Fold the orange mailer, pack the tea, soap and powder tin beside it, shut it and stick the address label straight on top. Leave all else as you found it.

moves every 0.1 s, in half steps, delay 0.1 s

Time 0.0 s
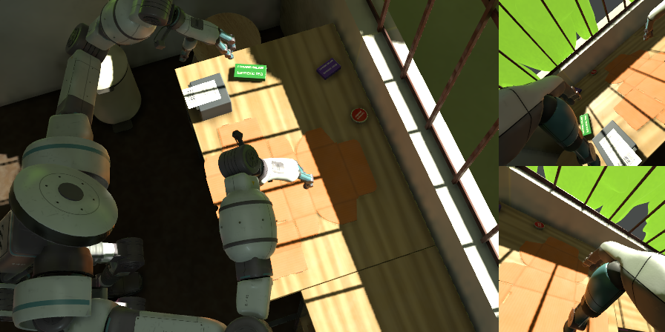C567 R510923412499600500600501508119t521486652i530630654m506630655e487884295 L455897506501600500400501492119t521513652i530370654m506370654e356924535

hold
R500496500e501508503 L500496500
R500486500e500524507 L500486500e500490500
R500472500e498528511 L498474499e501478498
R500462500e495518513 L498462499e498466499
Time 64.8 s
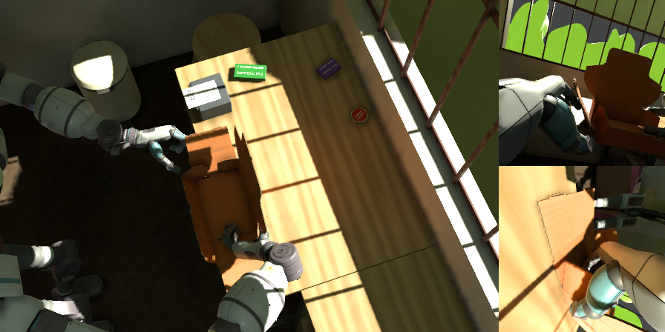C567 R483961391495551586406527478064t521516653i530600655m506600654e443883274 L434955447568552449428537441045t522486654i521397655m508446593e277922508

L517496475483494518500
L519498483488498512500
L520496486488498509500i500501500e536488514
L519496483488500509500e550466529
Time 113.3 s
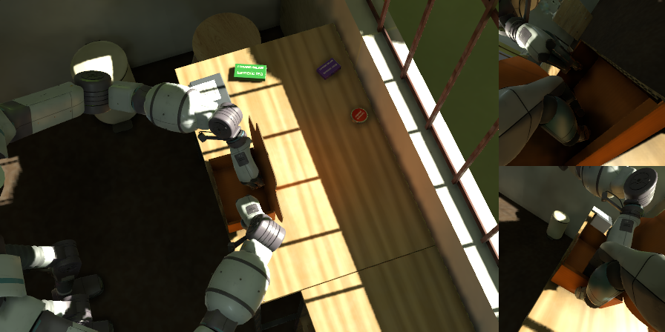C567 R485958394500600500472500596000t522546652i525572653m509556579e442887273 L490963434533594509472500596011t521464654i523419655m509446593e365921490

Rt500500499i500500499
Rt500499500i499501500
Rt500494500i499506500m500500501
Rt500485501i498514501m500498505
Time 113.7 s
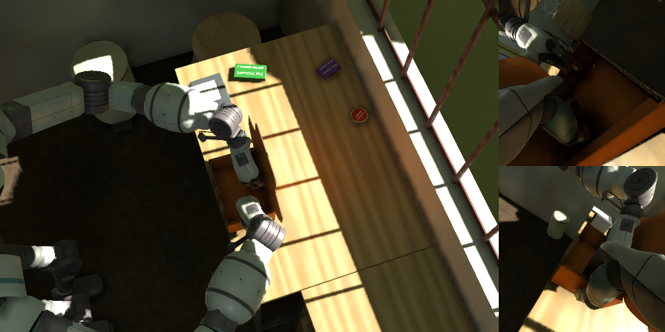C567 R485958394500600500472500596000t522544652i524573653m509556579e442887273 L490963434533594509472500596011t521464654i523419655m509446593e365921490

Rt500483501i498517501m500496507
Ri498513501m500499507
Ri499506501m500500507
Ri500501500m499500507
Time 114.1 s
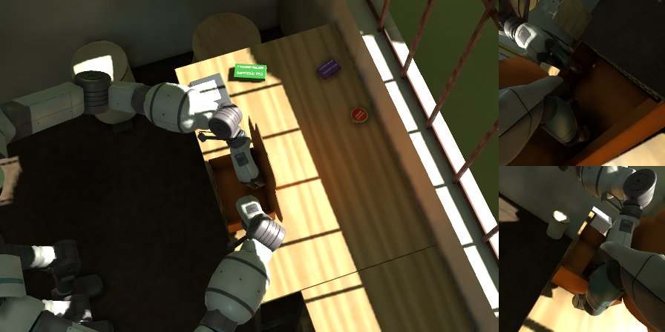C567 R485957394500600500472500596022t522529653i522590654m509553584e442886273 L490963434533594509472500596011t521464654i523419655m509446593e365921490

Ri500499500m499501507
Rt500499500m499501509
Rm500502510
Rm500502511
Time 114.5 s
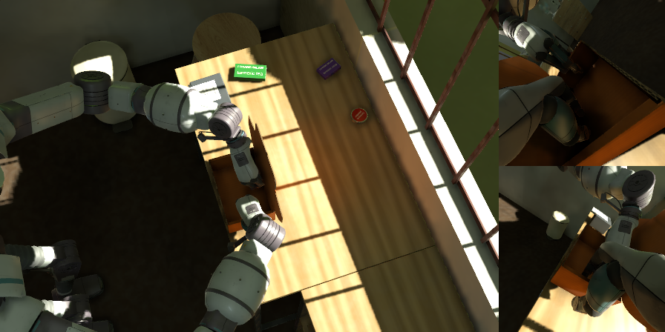C567 R485956394500600501472499596025t522526653i522591654m508553588e442886273 L490963434533594510472500596011t521464654i523419655m509446593e365921490

Rm500503511
R499512502m499504510
Rm499505510 L494494499499500506500
R499514502m499505509 L483482497494500518500
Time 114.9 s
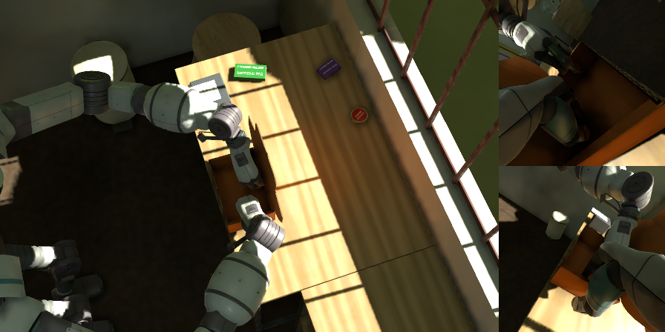C567 R485956394501600501473499596025t522526653i522590654m509553593e442886273 L490963433533594510472500596011t521464654i523419655m509446593e365921490

L475472495494500526500
R499514502m500504507 L469470493492500533500
R499502502 L467466492490500533500
R499482502t500498500i500501500 L468458495490500533500
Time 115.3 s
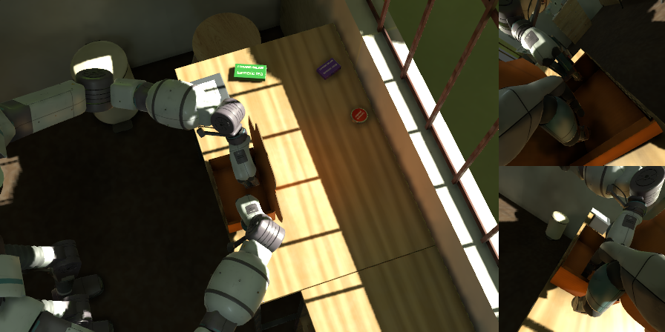C567 R485955394501600501473499596026t522526653i522590654m508554594e442886273 L484958432517598505472500596011t521464654i523419655m509446593e368917490

R501452498t500495500i500504500 L467444497492500525500
R503420488t500492500i500508500m500500499 L467420501t500499500i500501500e503468523
R504418461503502502500t500489500i499510500m500499496 L463418516498498503500t500503500i500498500e486468536
R509440429508508502500t500488500i499511500m500498495 L463432539497496501500t500506500i499494500
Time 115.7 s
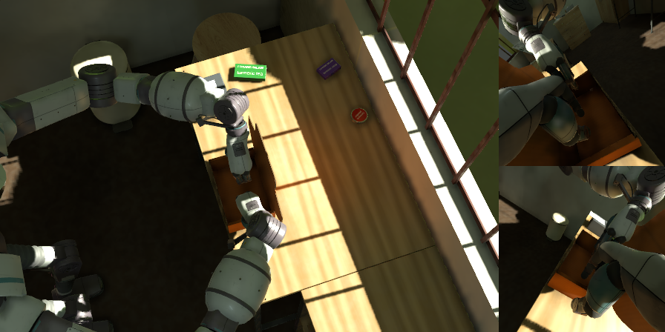C567 R485946393500600500472500596034t521522653i522594654m508557600e443882271 L476946431500600500472500596011t521464654i523419655m509446593e370912492

R515464402510512503500t500489500i500511500 L463458564496494500500t500510500i499491500
R519472393511512504500i500507500m500498496 L465474584492492498500t500511500i498489500
R517472392511510504500t500496500 L464484597491492499500t500512500i499489500
R516470393512510503500 L462486601491492499500t500512499i499489499
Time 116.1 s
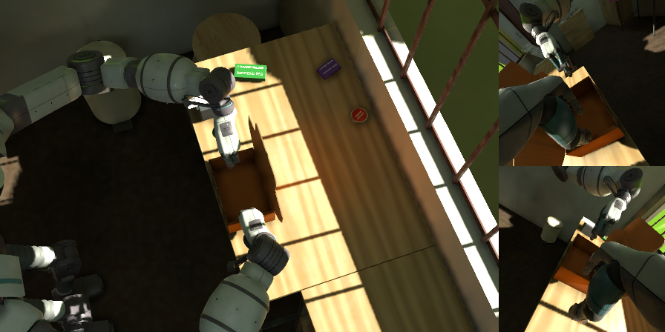C567 R488936375499600507479493598052t521509653i522607654m508555595e435878254 L468935443502600497468504595024t521473654i522411655m509446593e361909502

R516472393511512502500 L463486599492492498500t501512499i500489499
R517472392510512503500 L464486597492492498500t500512500i500489500
R512480419507508504500 L464484597492492498500t500509500i500491500e440482539
R508492463 L464486597492492498500
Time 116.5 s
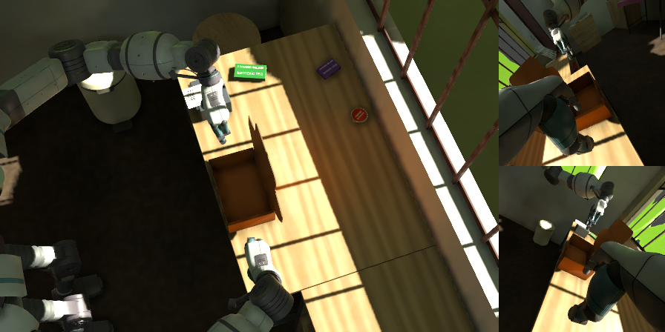C567 R491929353499599516488484598053t521508653i521608654m508555593e424875237 L461931464504599491463510592045t521487653i521397654m509446593e347907510

Re499494497 L463486599492492498500
L463488599491492499500
R501500503500500500500 L473490574494494499500
L488494532
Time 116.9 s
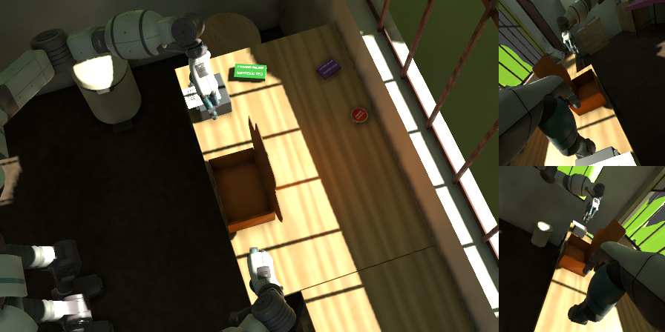C567 R492928348498598517489483598053t521508653i521608654m508554593e422874234 L453928485507599485457517589053t521492653i521392655m509446593e335904517

hold
hold
hold
L499502502
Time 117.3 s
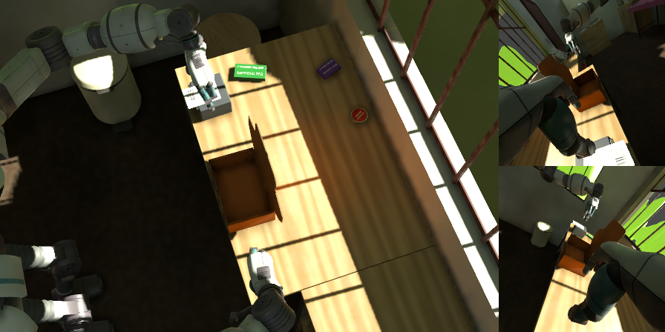C567 R492928348498598517489482598053t521508653i521608654m508554593e422874234 L451927488508598484457518588053t521492653i521392654m509446593e333903518

hold
R497498501 L497500501
hold
L499500502
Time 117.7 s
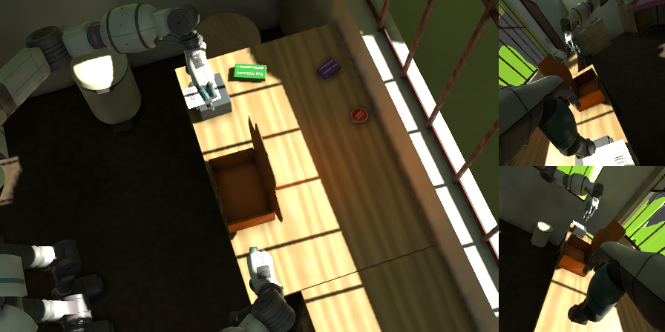C567 R492928348498598517489483598053t521508653i521608654m508554593e422874234 L451927489508598484457518588053t521492653i521392654m509446593e332903518

hold
hold
hold
Lt500503501i501496501m499500507
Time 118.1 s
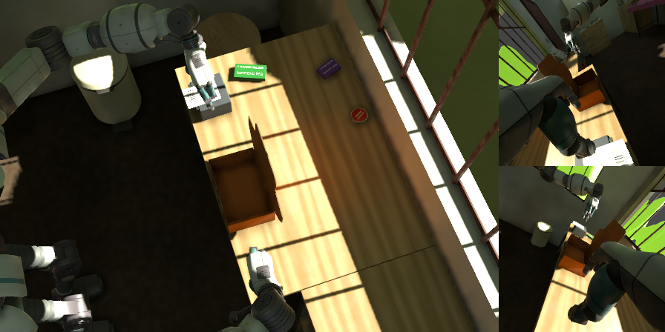C567 R492928348498598517489482598053t521508653i521608654m508554593e422874234 L451927489508598484457517588053t521492653i521392654m509446593e332903518

Lt500510501i504490501m498494528
Lt500516500i507487501m497466553
Lt500517498i507487499m498438553
Li503492499m501431533
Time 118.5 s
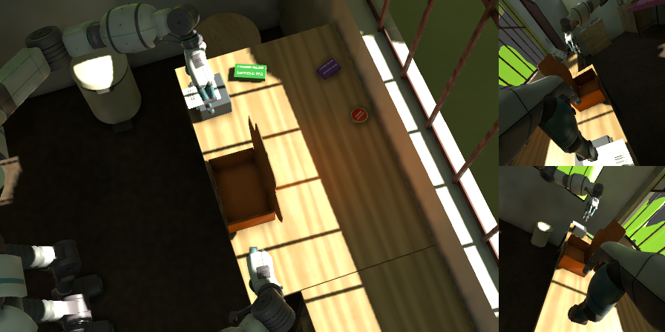C567 R492928348498598517489482598053t521508653i521608654m508554593e422874234 L451927489508598484457517588080t521505654i527379656m507431635e332903518

Li502493498m499461511
Lm500479500
Lm499492499
Ri500501500
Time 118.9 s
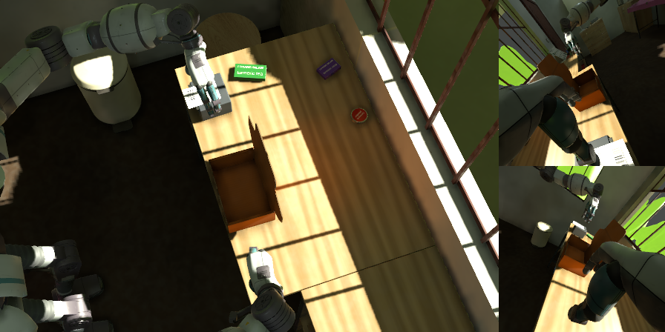C567 R492928348498598517489482598053t521508653i521608654m508554593e422874234 L451927489508598484457517588119t521513652i529373654m506374655e332903518

Rt500498501i501504501m500500505
Rt500491501i503510501m499504525
Rt500484500i506517500m498530551
Rt500482498i507516498m498558553
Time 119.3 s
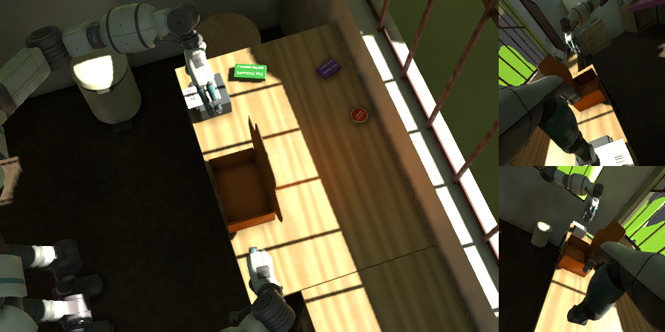C567 R492928348498598517489482598063t521502654i523616655m508555609e422874234 L451927489508598484457517588119t521513652i529373655m506370655e332903518

Ri506511498m499569535
Ri503504499m500549512
Rm500525501
hold
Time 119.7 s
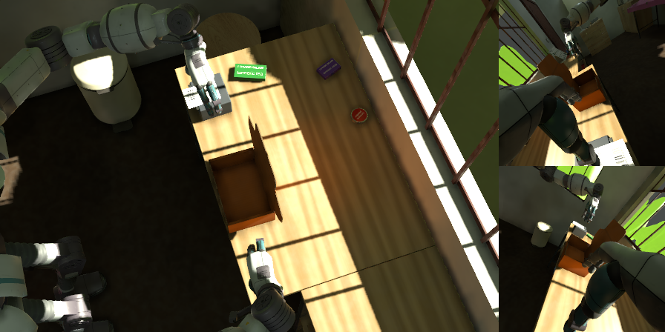C567 R492928348498598517489482598119t521487652i530628654m506625655e422874234 L451927489508598484457517588119t521513652i529373655m506370655e332903518

hold
B502501500
B511502499
B526505498
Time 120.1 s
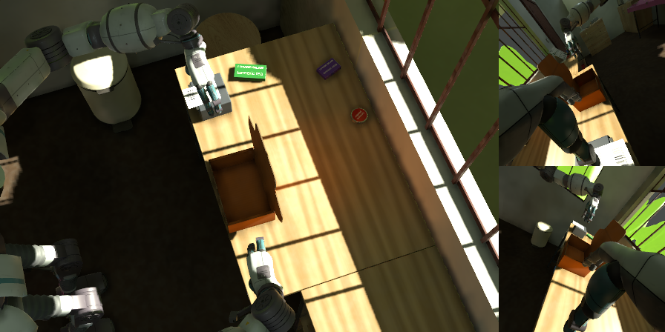C567 R492927348498598518489482598119t521487652i530630654m506630654e422874234 L451927489508598485457517588119t521513652i529373655m506370655e332903519

B540508497
Lt500501500 B551511496
B557512495
L503502502499500502500 B559512495
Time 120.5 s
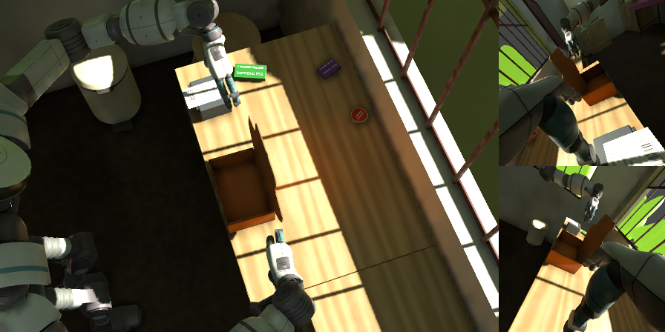C567 R508928355498598517490482598119t521487652i530630654m506630654e434874241 L468927497508598484457517589119t521514652i529373655m506370655e347903526

B555511495
B547509496
B535507497
B520504498
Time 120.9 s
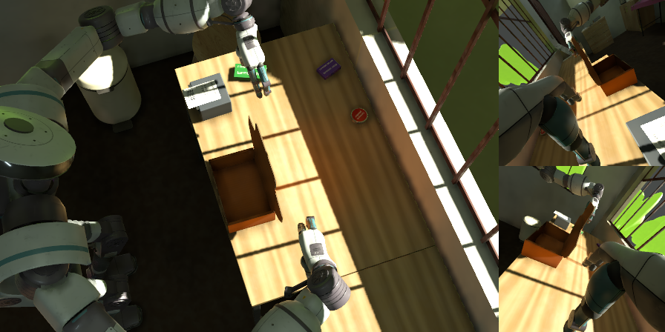C567 R529928364498598517491483598119t521487652i530630654m506630654e454874250 L491927506507598484458517589119t521514652i529373655m506370655e371903536

hold
hold
hold
hold
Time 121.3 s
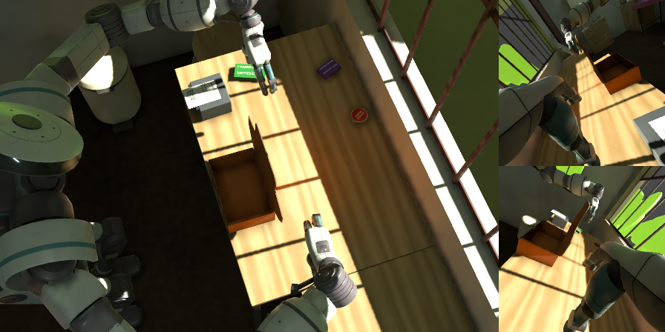C567 R531927364498598517492482598119t521487652i530630654m506630654e458874253 L493926506507598484459517589119t521514652i529373655m506370655e376903539

R505504503
hold
L500500500
hold
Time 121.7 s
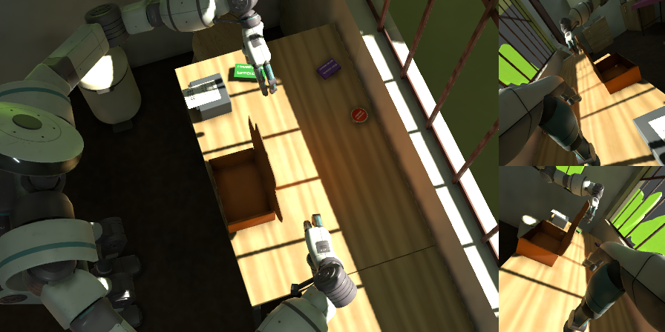C567 R531928365498598517492483598119t521487652i530630654m506630654e458874252 L494927506507598484459517589119t521514652i529373655m506370655e376903539

hold
hold
R471504497504496500500t500505501i500499500m500499500 L492526533506518497500t500497501i501500500m500501500
R440504495511492502500t500509501i500496501m500495500 L483548564514536492500t500494502i500503500m500504500
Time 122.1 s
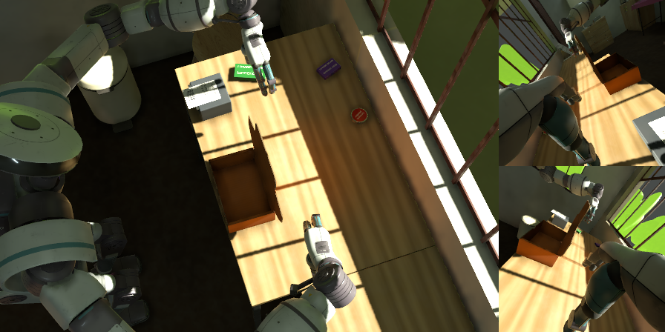C567 R531928364498598518491482598119t521487652i530630654m506630654e458874252 L493927507507599484460517590119t521514652i529373655m506370655e376903539

R423504492512492503500t500511501i500493501m500492500 L477558579517544491500t500491501i500506500m500508500
R423502492512490503500t500511500i500490501m500490500 L475556578519546491500t500489501i500507499m500510500
R426504492512490503500t500511500i500489500m500489500 L477558579519546491500t500489500i500505499m500511500
R428506493512490503500t500511500i500490500m500489500 L481554572518542492500t500490500i500506499m500511500
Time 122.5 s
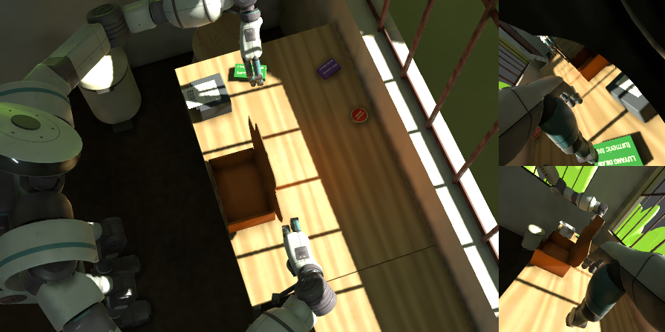C567 R515928363496597526485474595100t521500653i530620655m506621654e450874245 L488940524512599494491507599102t521503654i530382655m506379655e378902538

R428506493511490504500t500511500i500490500m500489500 L487536546511526497500t500491500i500508500m500511500
R431506495511490504500t500508500i500490500m500489500 Lt500496500i500504500m500505500
R456504495t500506500i500489500m500489500 Lt500496500i500504500m500504500
Rt500504500i500491500m500495500 Lt500498500i500501500m500501500
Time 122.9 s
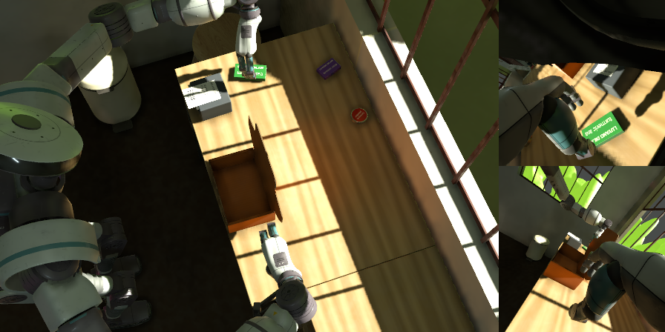C567 R500929362493594533479466592075t521512653i530607655m506607654e441874238 L486946532514599498507501600084t521494654i529389655m506390655e379901538

Rt500503500i500496500m500495500 L502500501503500499500t500489500i500507500m500504500
Rt500499500i500500499m499500500 Lt500499500i500501500m500501500
Rt500507500i500496500m500496500 Lt500496500i500503500m500502500
Rt500501500i500499500m500499500 Lt500505500i500499500m500499500
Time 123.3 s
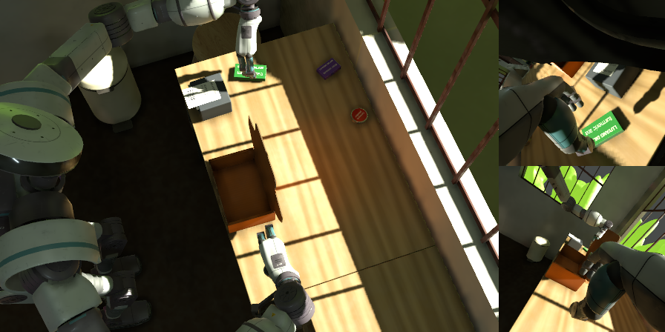C567 R500929362492594533479466592067t521514653i530601654m506602654e440873237 L486946532514599499507500600075t521488654i529393655m506392655e379901538

Rt500503500i500498500
Rt500499500m500499500 L499500497
R499500497 L502498497
L502498497
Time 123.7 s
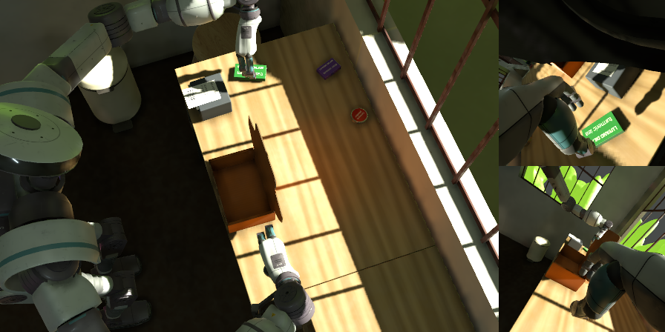C567 R500929362492594533479466592062t521517653i530599654m506600655e441874237 L486946532514599499507500600079t521492654i529393655m506392655e379901538

hold
hold
hold
L498526503t500499500i500501500m500502500
L497550505500502500500t500496500i500504500m500505500
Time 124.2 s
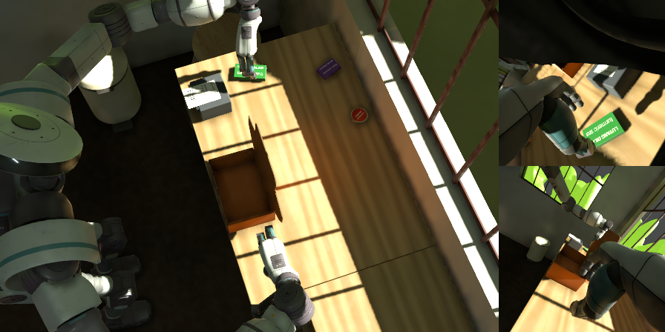C567 R499929361492594533479466592062t521517653i530599654m506600655e440873237 L487945531514599499507500600079t521492654i529393655m506392655e379901538

L497562505e501514494
L499558506500502500500e501510494
L500546504500502500500t500499500
L499534502t500496500i500503500m500502500
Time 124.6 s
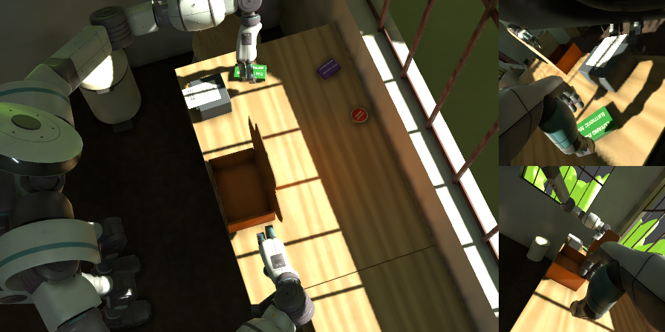C567 R500929361492594533479466592062t521517653i530599654m506600655e440873237 L486957532514599499508500600072t521489654i529396655m506396655e379904537

L500528500t500499500i500501500m500501500
L501526498t500498500i500502500m500501500
L501516498t500501500i500499500m500499500
L500506500
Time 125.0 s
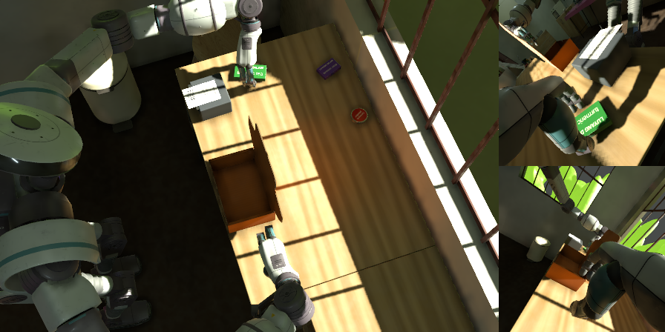C567 R499929361492594533479466592062t521517653i530599654m506600655e440873237 L486963533514599499509500600068t521486654i529398655m506397655e380906535

hold
R500500500 Lt500497500i500503500m500504500
Lt500496500i500504500m500505500
Li500504500m500505500
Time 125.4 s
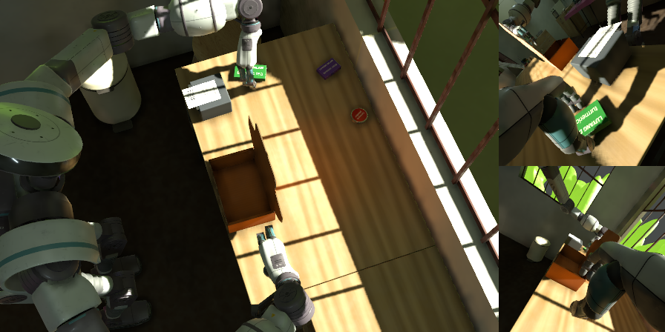C567 R499929361492594533479466592062t521517653i530599654m506600655e440873237 L486964533514599499509500600067t521486654i529399655m506399655e380906535

Lt500496500i500505500m500505500
Lt500496500i501505500m500505500
Li501505500m500505500
Lt500496500i500506500m500505500
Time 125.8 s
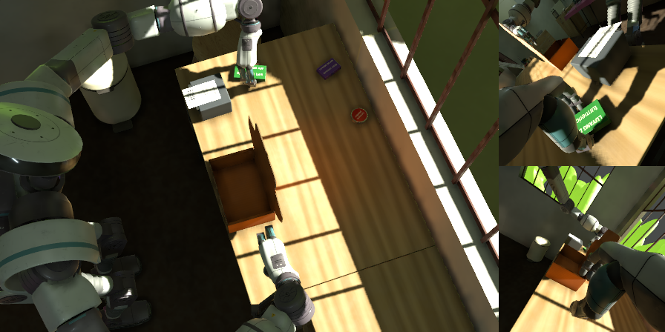C567 R500929361492594533479466592062t521517653i530599654m506600655e440873237 L486964533514599499509500600056t522481654i530405655m506405655e380906535

Lt500496500i500506500m500505500
Lt500500499i500506500m499500500
Lt500496499i500502499m500501499
Lt500491499i500504499m500502499
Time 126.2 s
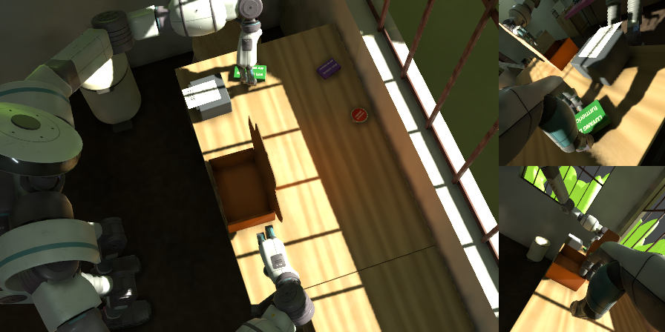C567 R499929361492594533479466592062t521517653i530599654m506600655e440873237 L486964533514599499509500600053t522481653i530409655m506408655e380906535

Lt501486499i500506499m500504499
Li500507499
Lt501487498i500509498m500505499
hold
hold
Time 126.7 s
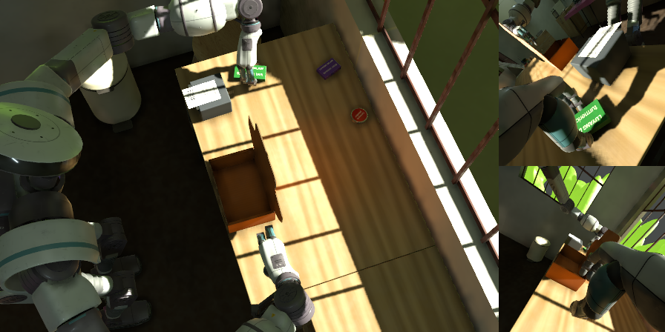C567 R499929361492594533479466592062t521517653i530599654m506600655e440873237 L486964533514599499509500600050t522479653i530409655m506408654e380906535

hold
hold
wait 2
L500492500
L500482500
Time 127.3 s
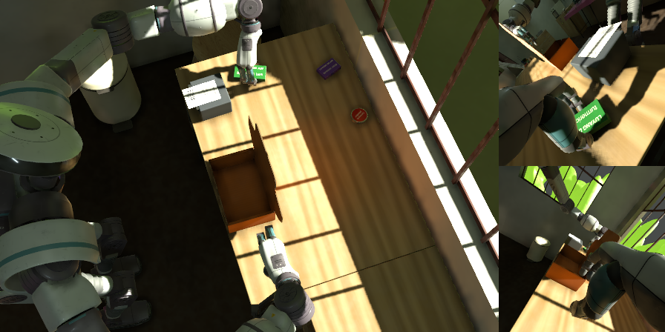C567 R500929361492594533479466592062t521517653i530599654m506600655e440873237 L486964533514599499509500600049t522479653i530409654m506409654e380907535

L500466500
L497448501
L497434501
L497430501
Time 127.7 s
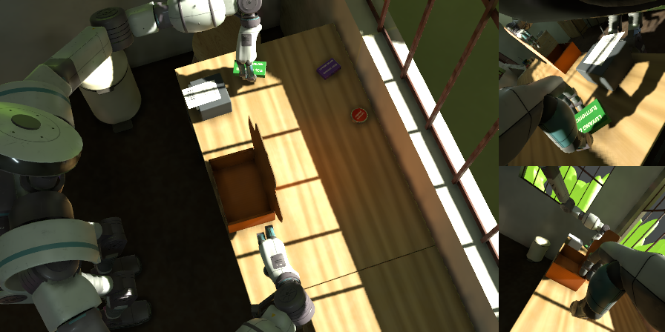C567 R500929361492594533479466592062t521517653i530599654m506600655e440873237 L486956533514599499509500600049t522479653i530409654m506409654e379904537

L497446501
hold
L500498500
hold
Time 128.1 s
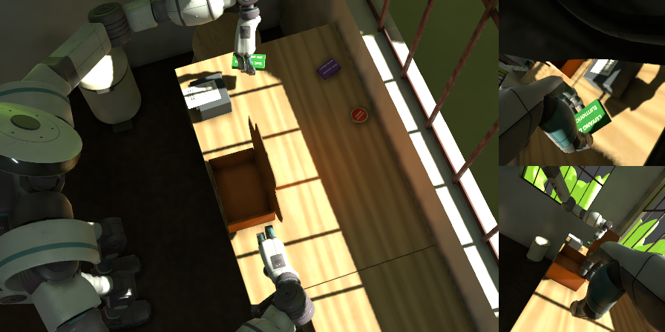C567 R499929361492594533479466592062t521517653i530599654m506600655e440873237 L485947533514599499509500600049t522479653i530409654m506409654e379901538

hold
hold
L479488460502494501500
L460478421503488499500e437500521
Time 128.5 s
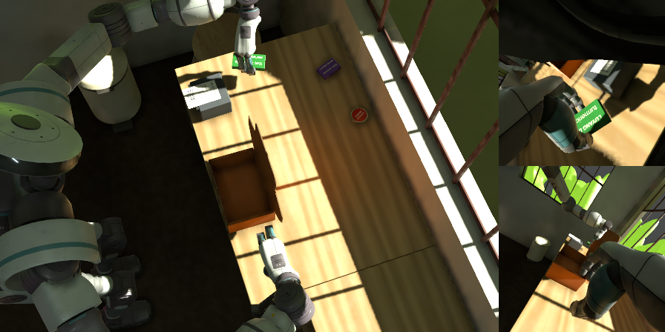C567 R500929361492594533479466592062t521517653i530599654m506600655e440873237 L485947532514599499508500600049t522479653i530409654m506409654e379901538

L452474405503486499500
L452472405503486499500
L454474404502486501500
L454474404500486500500
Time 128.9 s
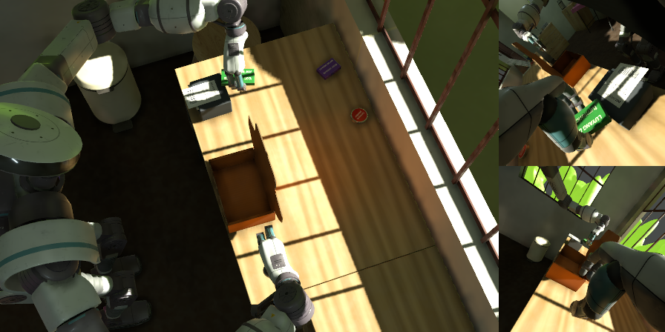C567 R499929361492594533479466592062t521517653i530599654m506600655e440873237 L475941512514599504498496600049t522479653i530409654m506409654e366901542

L454474404500486500500
L454474404501486498500
L459474404503486499500e474490508
L464476403502486501500
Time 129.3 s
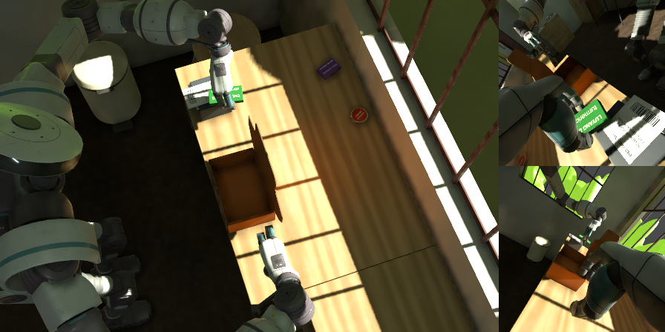C567 R499929361492594533479466592062t521517653i530599654m506600655e440873237 L466935492513599507488494599049t522479653i530409654m506409654e357900544

L480482400500488500500
L494490399500492500500
L513494399500494500500
L526498397500494500500
